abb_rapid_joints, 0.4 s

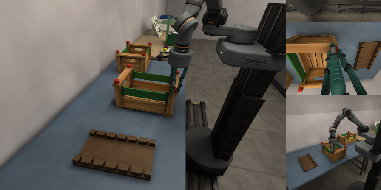R joints 5 -69 42 108 -11 36 -166, 376 311 962, 0 -2 -100, -68 74 -2, 27. Torso joints 874. Base. Camera 396 977 1361, 17 -81 -56, -97 -23 3
MoveAbsJ [4.6,-68.9,42.0,107.9,-10.6,36.0,-166.3], vmax, fine, tool0;
g_MoveTo 27.4;
Set_torso [874.0];
Set_base [0.0,0.0,0.0];

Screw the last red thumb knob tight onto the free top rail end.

MoveAbsJ [4.6,-68.6,41.9,108.1,-9.9,35.8,-125.8], vmax, fine, tool0;
g_MoveTo 0.0;
